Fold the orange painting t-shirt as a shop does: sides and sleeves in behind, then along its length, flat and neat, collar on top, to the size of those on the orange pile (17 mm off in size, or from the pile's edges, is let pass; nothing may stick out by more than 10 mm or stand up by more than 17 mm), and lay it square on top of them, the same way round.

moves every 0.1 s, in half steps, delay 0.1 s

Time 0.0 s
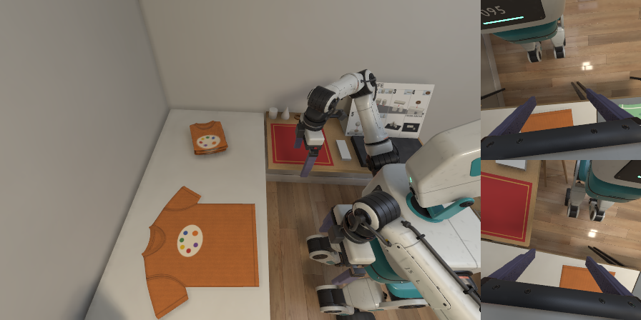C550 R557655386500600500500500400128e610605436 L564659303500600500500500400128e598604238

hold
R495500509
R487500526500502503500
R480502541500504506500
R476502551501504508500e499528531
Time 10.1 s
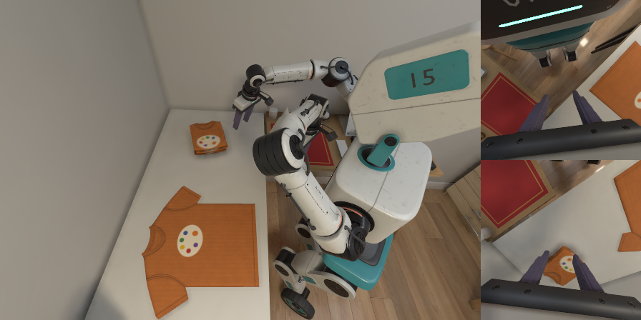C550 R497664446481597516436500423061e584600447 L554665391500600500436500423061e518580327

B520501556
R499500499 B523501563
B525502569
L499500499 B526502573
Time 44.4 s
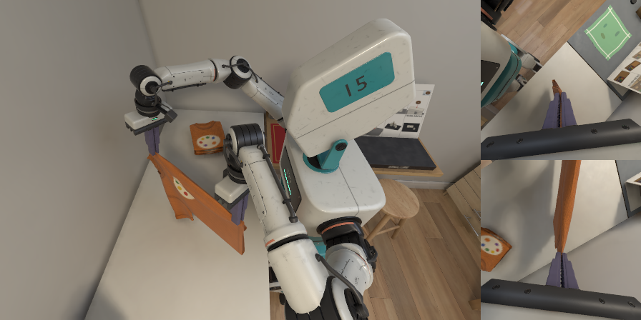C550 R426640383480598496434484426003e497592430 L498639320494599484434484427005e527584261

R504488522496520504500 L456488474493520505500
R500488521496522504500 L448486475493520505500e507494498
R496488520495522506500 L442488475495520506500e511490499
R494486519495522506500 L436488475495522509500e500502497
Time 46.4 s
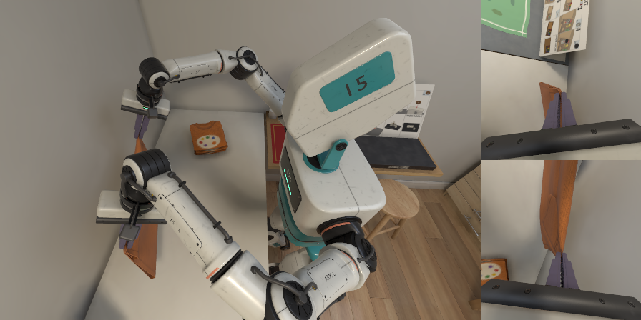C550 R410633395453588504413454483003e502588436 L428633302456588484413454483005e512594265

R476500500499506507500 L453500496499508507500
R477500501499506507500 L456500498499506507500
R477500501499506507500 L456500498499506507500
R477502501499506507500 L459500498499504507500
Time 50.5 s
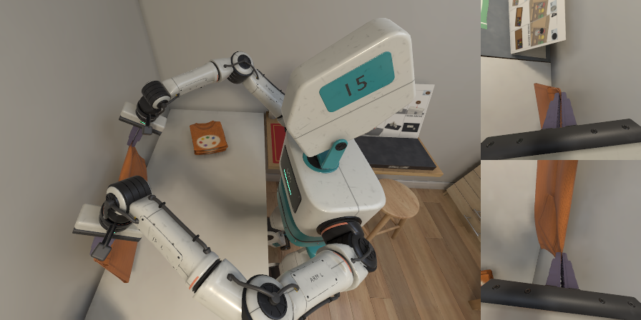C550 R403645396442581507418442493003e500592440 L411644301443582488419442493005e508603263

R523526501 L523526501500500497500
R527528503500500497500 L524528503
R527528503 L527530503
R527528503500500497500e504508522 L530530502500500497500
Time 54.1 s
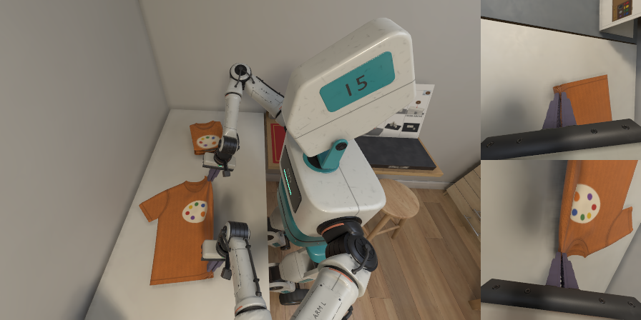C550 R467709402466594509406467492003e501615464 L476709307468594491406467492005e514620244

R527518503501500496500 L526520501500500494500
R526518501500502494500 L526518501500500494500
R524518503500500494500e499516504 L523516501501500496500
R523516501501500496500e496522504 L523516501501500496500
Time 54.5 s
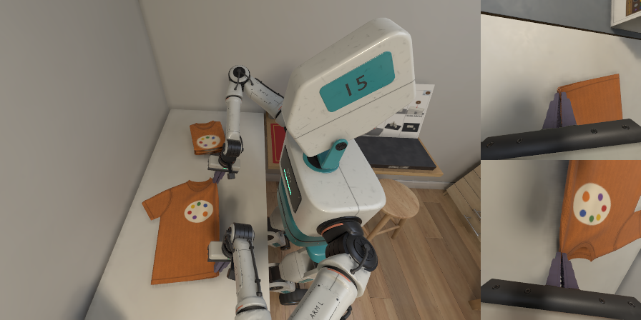C550 R473713403470595510405470492003e500617464 L482713307471595491405470492005e513623244

R523514501501500496500e498522506 L523514501500500494500
R520512502500500494500 L520512502
R517510502 L517512502501500496500
R514510502501500496500 L516510500
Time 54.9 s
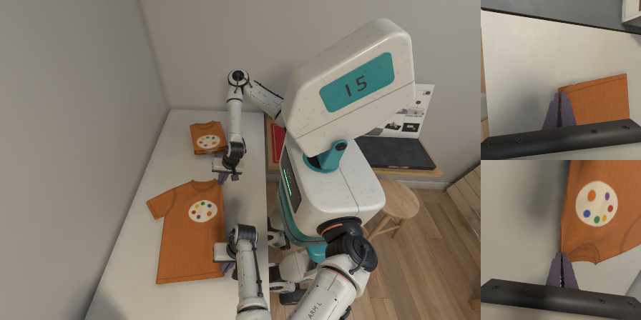C550 R478716403473596510404474492003e500621465 L487716307474596491404473492005e513624244

R514510502 L514510502500500497500
hold
L503502500
hold
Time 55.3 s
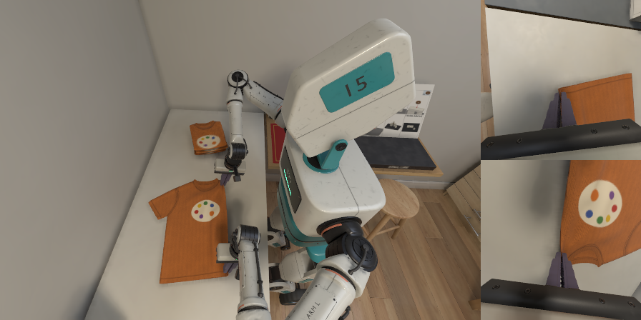C550 R481718403474596510404475491003e499622465 L489718308476597491403475492005e512626244

R500500500
hold
R500500500500500500523 L500500500500500500521
hold
hold
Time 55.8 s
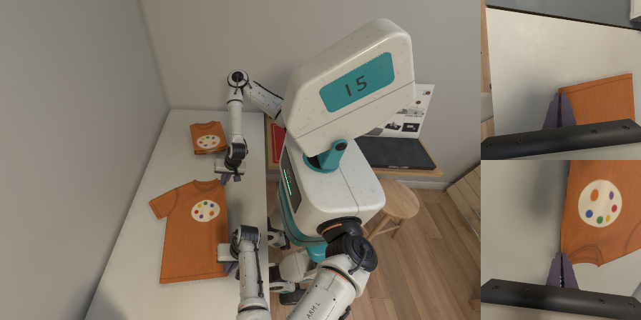C550 R481718403474596510404475491003e499622465 L489718308476597491403475492007e512626244

hold
hold
hold
R500500500500500500514 L500498500500500500514
R503494500500500497500 L501492501500500497500
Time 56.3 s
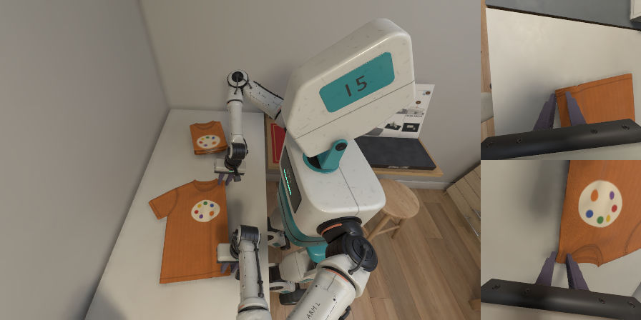C550 R481718403475596510403475491026e499622465 L489718308476597491403475492026e512626244

R506484500500500494500 L504484501501500493500
R506478500501500493500 L507478501501500493500
R507474501501500490500 L506474500501500493500e508478497
R503468500501500490500 L503468500501500490500
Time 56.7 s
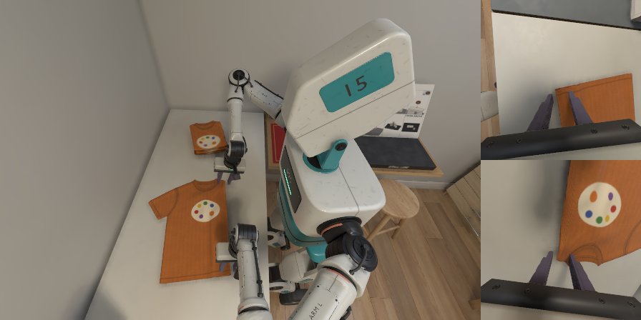C550 R482714403479597511402480491040e501620466 L491714308480598492402480492040e514622243

R497462500499500492500 L500462500501500490500
R493456499498500493500 L493458499501500493500
R490456499498500493500 L490456499502500494500
R493472499 L494472500
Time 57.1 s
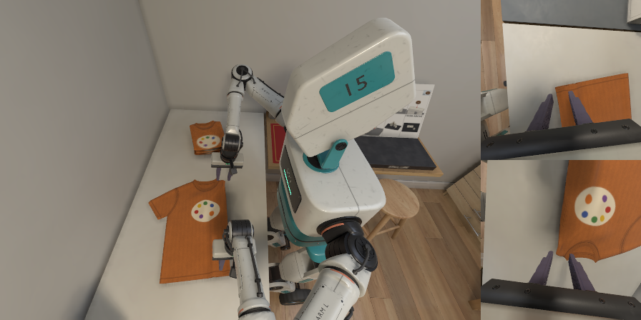C550 R481705403485598510401486491040e504616468 L490706308486599493401486492040e517618242

hold
L500500500
hold
hold
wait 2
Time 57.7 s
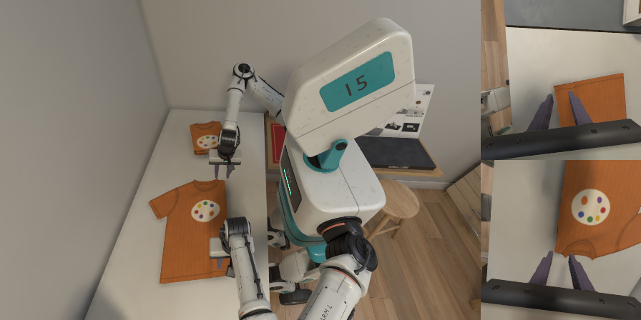C550 R481703403486599510401487491040e504616468 L489703308487599493401487492040e517618242

R501502499
hold
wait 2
R490476499497500497500 L490478499503500497500
R479454497497500495500 L480454498502500494500
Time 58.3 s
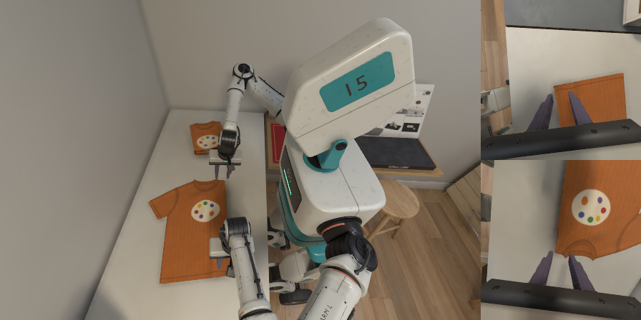C550 R481703403487599509401488491040e504615468 L489703308488599494401487492040e518617242

R476450497495500493500e511480502 L474448499502500494500
R473454497495498493500 L472454499504500496500
R469458496495498493500 L470458498504500496500
R466460496497500495500 L467460498502500494500
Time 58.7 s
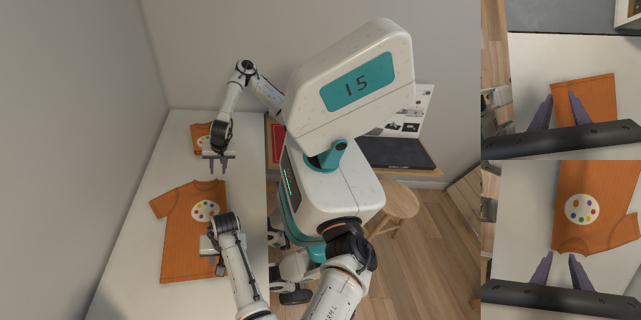C550 R476693402491599506401491491040e506612468 L484693308491600496401491491040e519615242

R463464497497500495500 L462464498502500494500e494484513
R459466495497500495500 L459466498501500496500
R456470496 L457470497501500496500
R456474496498500496500 L454474497503500497500
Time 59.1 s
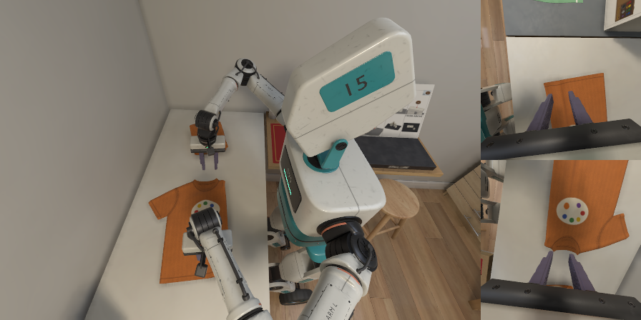C550 R466684401496600503400496491040e504610465 L475684307496600498400496491040e517612245

R457478494 L454478497503500497500
R459482495497500497500 L459480498
R463486497 L464484498
R467488498499500499500 L467488498500500500500
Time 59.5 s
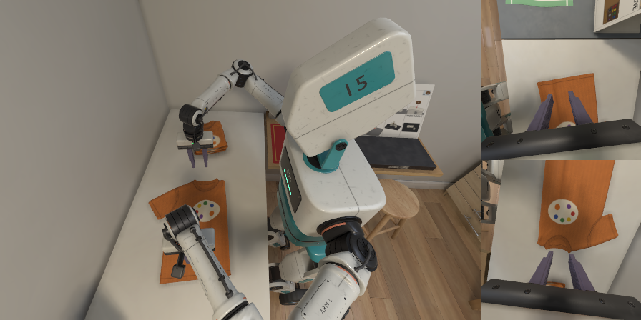C550 R458679400499600501400499491040e501610462 L466679306499600500400499491040e514612248

R472490499 L472492499501500499500
R477494499 L477494499
R489496498 L487496499500500500500
hold
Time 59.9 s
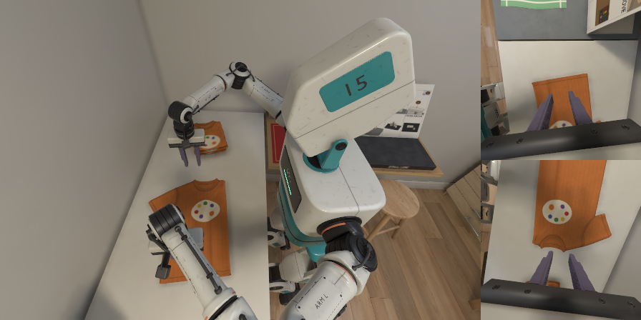C550 R451677400500600501400500491040e498610458 L459677306500600501400500491040e511612251

R500500500
R500500500499500499500
hold
hold
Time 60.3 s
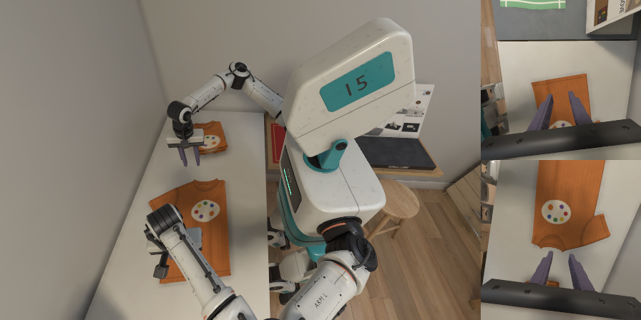C550 R451677400500600500400500491040e498610458 L459677306500600500400500491040e511612251

R497506500 L499504499
R494510500e500496497 L496510499e499498504
R490518499 L490520499
R486524498 L486524498
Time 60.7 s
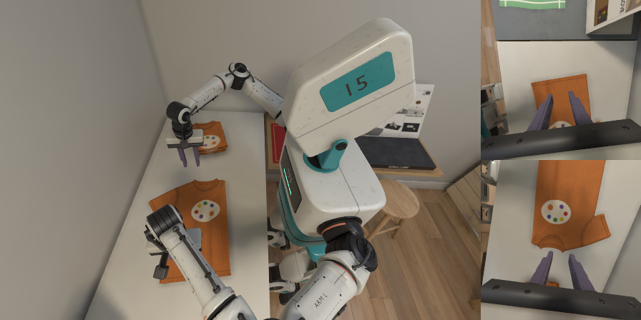C550 R451678400500600500400500491040e498610458 L459678306500600500400500491040e511612251

R483534498 L483534498
R480540498 L480540498
R479546500 L479546497
R480552498 L479552497
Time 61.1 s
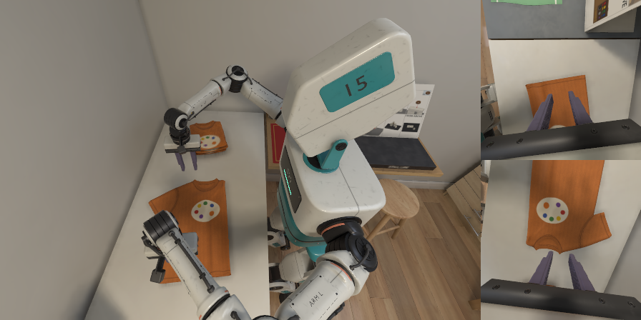C550 R447685399501600500400501491040e496613456 L455685305500600500400500491040e509615252

R482556500 L481556497e488520508
R484558500 L483558498
R487560499 L487558499
R490560499 L491560498
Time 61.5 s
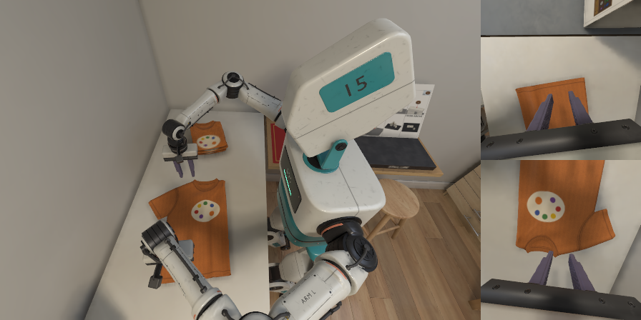C550 R443698399501600500400501491040e492619454 L451697305500600500400500491040e506621254

R493558499 L493558499
R494554500 L494554500
R496550502e494516495 L496550499
R497546500 L497546500
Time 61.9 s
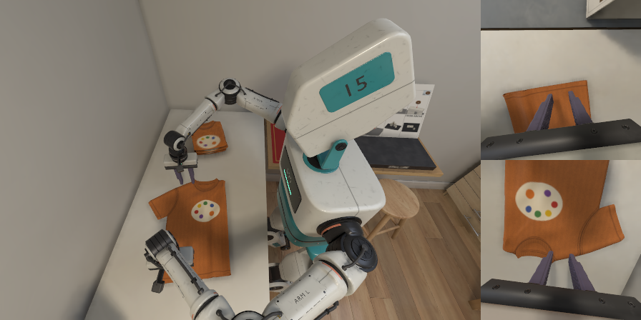C550 R441711399501600500400501491040e490625452 L449710304500600500400500491040e504627255

R499538499 L499538501e495510506
R500530500 L500530500
R500520500 L500520500
R500514500 L501514499
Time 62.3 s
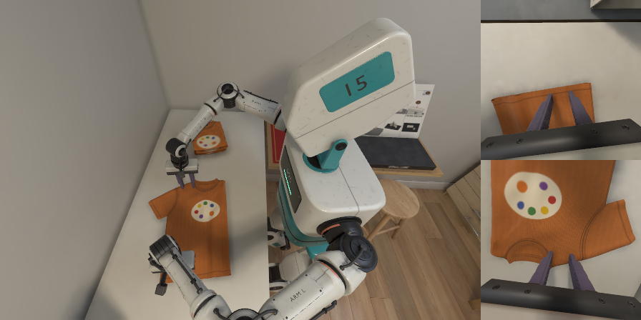C550 R441719399501600500400501491040e489628451 L449719305500600500400500491040e503630256

R500506500 L500506500
R500506500
hold
hold
R503506500500500500496 L500502500500500500496
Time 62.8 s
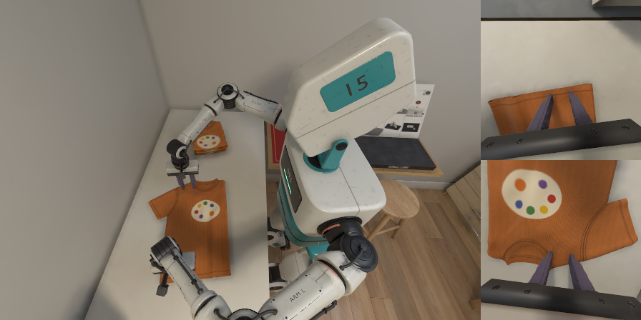C550 R441721399500600500400500491040e489629451 L449721304500600500400500491040e502631256

R503506500500500500490 L503502500500500500490
R506506500
R507506501500500500497 L504502501500500500490
R507506501 L506502500500500500490
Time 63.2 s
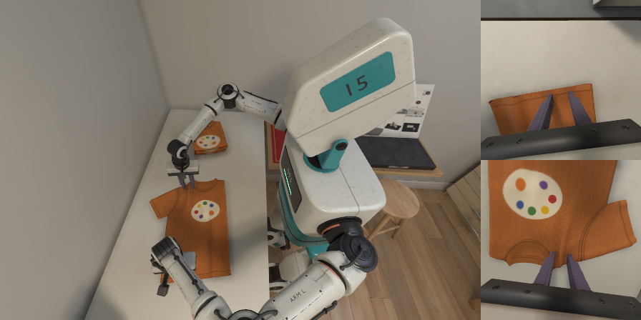C550 R441721399500600500400500491027e489629451 L450721304499600500400499491030e503631256

R507506501500500500495 L506502500500500500492
R509506502 L504504501
R507506504501500499496 L504504501499500499496
R507506504 L506502500
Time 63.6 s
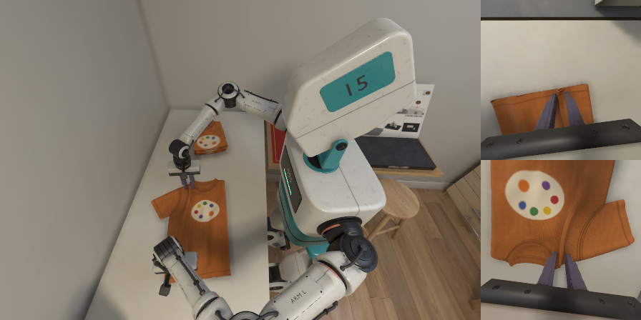C550 R442721399499600500400499491018e489628452 L451721305499600500400499491018e503631255

R507506504501500499495 L506502500501500499495
R509506502 L506502500
R509506502500500500496 L506504502500500500497
L506502502
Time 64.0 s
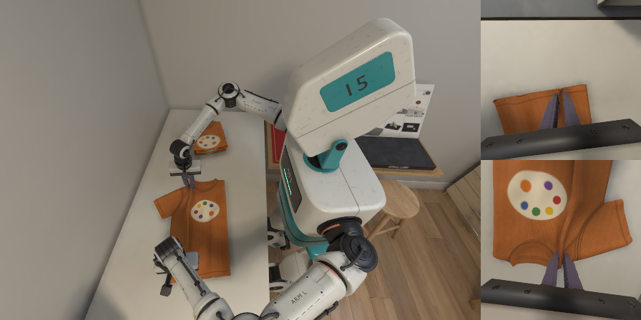C550 R444720399499600500400499491009e490628453 L452721305499600500400499491010e503631254

R507506504501500499497 L506502500500500500497
R509506502 L504504498
L503504500500500500495
R506506502 L504504501
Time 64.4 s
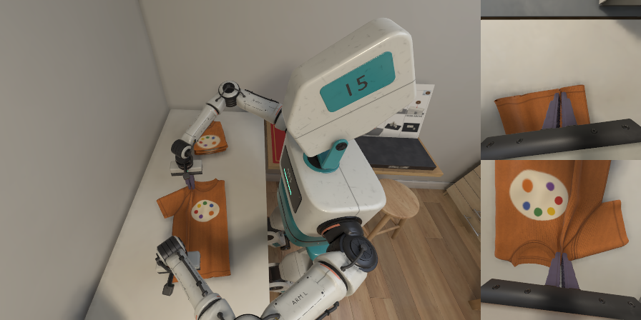C550 R444720399499600500400499491005e490628453 L453721305499600500400499491004e504631254

hold
R506506502500500497490 L503504500
hold
hold
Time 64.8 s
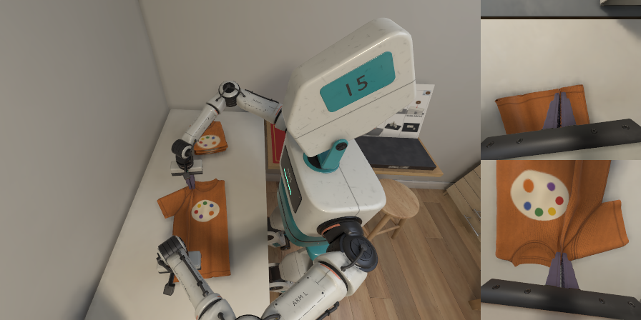C550 R445720399500600500400500491004e490628454 L453721305499600500400499491004e504631253

R506500502 L504498498
R507494504 L506490500
R509486502 L507484501
R509480502 L510478501
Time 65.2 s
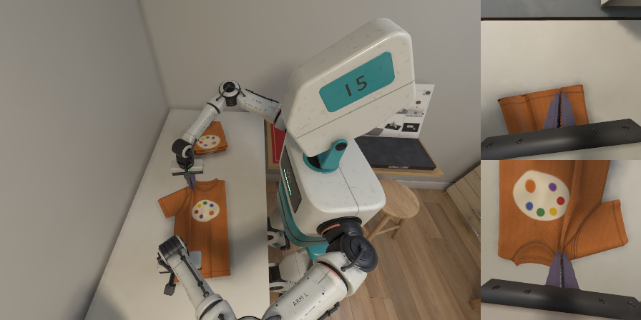C550 R446720399500600500400500491004e491628454 L454719305499600500400499491004e504630253

R511476502 L511476499
R516474500 L514474499500500497500
R517472502 L517472502
R520470502500502497500 L520470502500500497500
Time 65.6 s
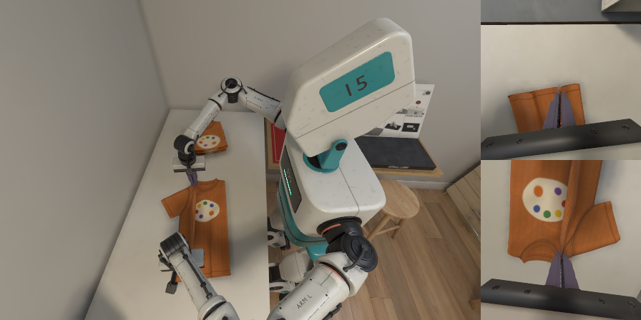C550 R449714400500600500400500491004e492625456 L457714305500600500400500491004e506628251

R524470503501502496500 L524470503e509480492
R527468503501500496500 L526470501501500496500e510476495
R528466501500500494500 L528468501500500494500e511484491
R530466502 L530466502500500494500e511486491
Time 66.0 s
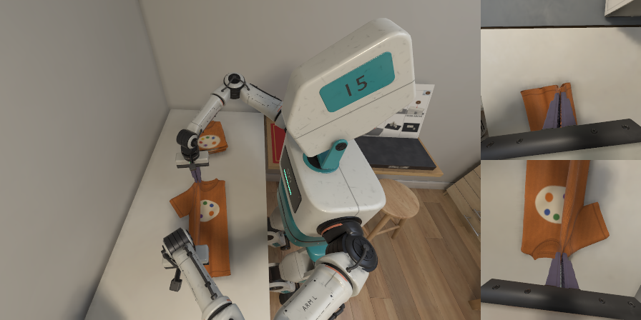C550 R455706400503600500400503492004e495621460 L463706305503600501400503491004e509623249

R530466502501500496500 L531466501
R531466504501500496500 L533466502500500497500
R533466502501500496500 L533466502501500496500
R534468504501500496500e515480510 L533466502500500494500
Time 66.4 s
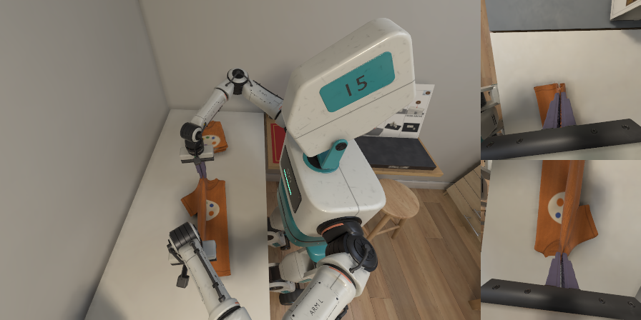C550 R462698401505600501401505492004e499618463 L470698306505600501401505491004e512620246

R534468504500500494500 L533468502
R533468502 L534470504501502496500
R533470502501500496500 L533472502500500494500
R533472502501500496500 L531472501500500494500
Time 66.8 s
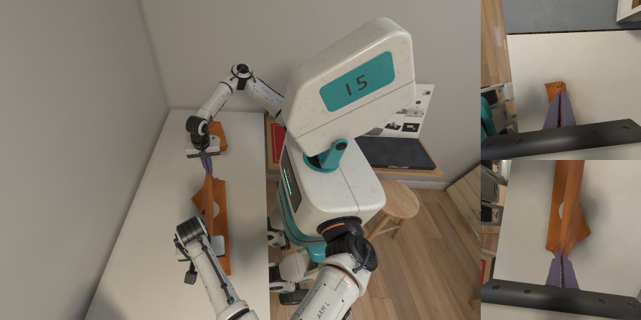C550 R470691402508600501401508492004e502614465 L478691307508600501401508491004e515617244

R528474501500500494500 L530474502
R527478503 L529476504501500496500
R526480501501500496500 L526478501
R524482503501500496500 L524482500500500494500e510484498
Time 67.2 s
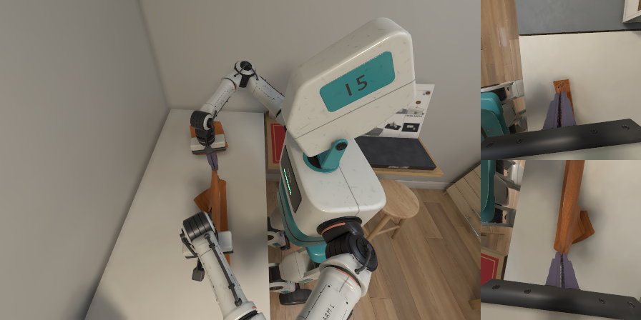C550 R476686402511599501401511491004e504613467 L484686307510599501401510492004e517615243

R520484502501500496500 L520484502e507484501
R517486502501500496500 L519486503500500497500e504494498
R516488500 L516488500500500497500
R513490501500500497500 L511492499
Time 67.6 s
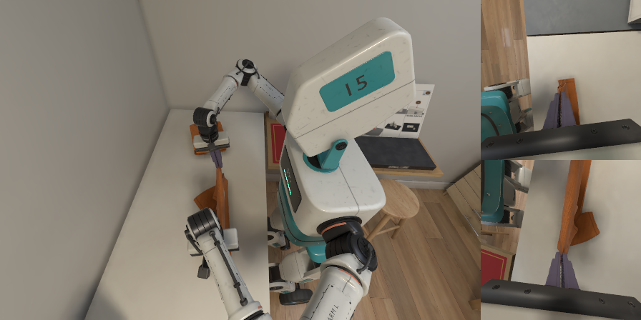C550 R480683402513599502401513491004e505612468 L488683308512599501401512491004e518613243

L507496501
hold
hold
hold
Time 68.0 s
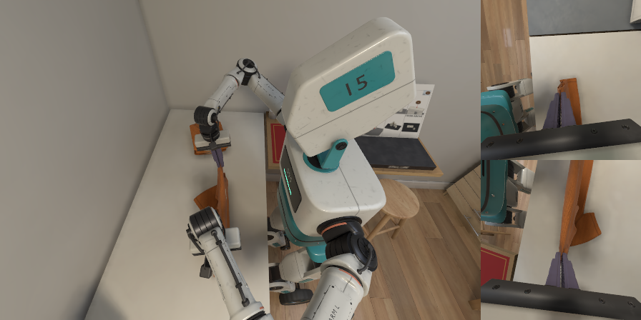C550 R481682403514599501401514491004e506612468 L489682308513599501401513491004e519612242

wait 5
R503496500 L503496500500500497500
R506494500500500497500 L504494501501500496500
R509490502501500496500 L507490501501500496500
R509488502500500494500 L508488499500500494500
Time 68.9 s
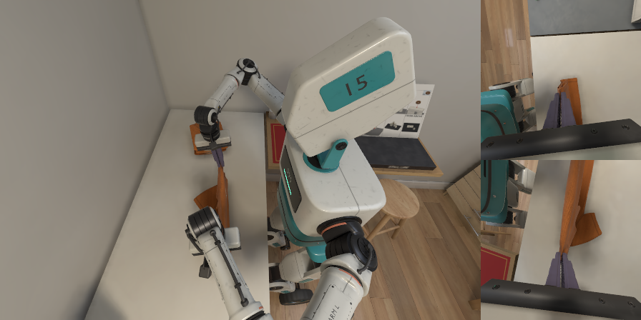C550 R482681403515599501402515491004e506611468 L490681308515599502402515491004e519612242

R510488501500500494500 L508488499500500494500
R510488501501500493500 L510488501501500493500
R507490501 L510490501
R506492500501500496500 L506494500500500497500
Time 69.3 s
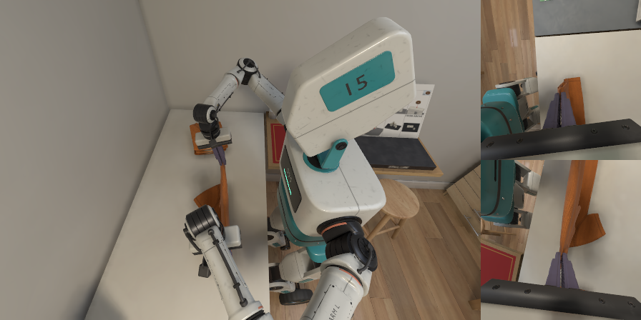C550 R484679403519598502402520491004e506611468 L492678308519598502402519491004e519612243

L504496498
hold
hold
hold
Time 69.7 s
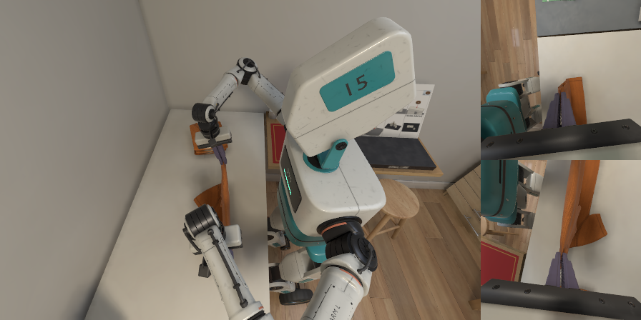C550 R484678403521598502403521491004e506611468 L493678308520598502402520491004e519612243

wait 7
R494504500 L494504500500500497500
R487510499500500497500 L486510501501500496500
R480514498500500494500 L480514498500500494500
R480516498501500493500e485500484 L479516497500500494500
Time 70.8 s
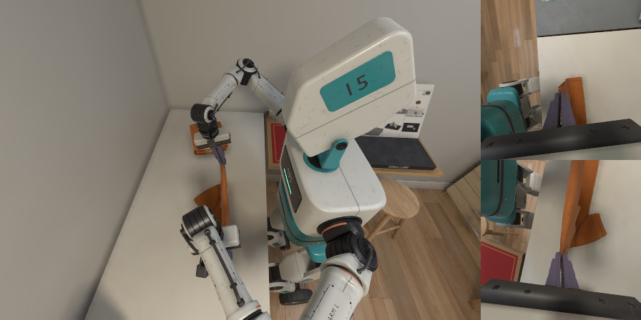C550 R483679403522598502403522492004e505611467 L491679308522598502403522491004e518612243

R479518500502500494500 L477518499500500494500
R477520499501500496500 L477520499501500496500
R477526499500500494500 L477524499502500494500
R476528497501500493500 L476528497501500493500
